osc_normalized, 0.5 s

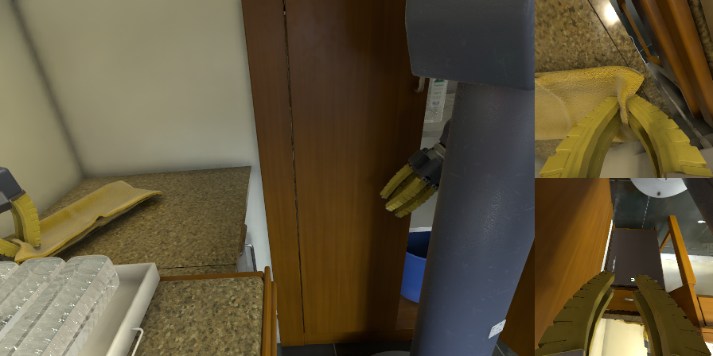R 214 4 210, 30 57 -76, -88 47 0, 31. L 314 777 311, 7 -8 -99, -63 77 -10, 4. Camera -290 501 639, 84 -30 -45, -38 -92 -9

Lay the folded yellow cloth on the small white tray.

[0.000, 0.000, 0.000, 0.000, 0.000, 0.000, 0.45, 0.000, 0.000, 0.000, 0.000, 0.000, 0.000, 0.64]
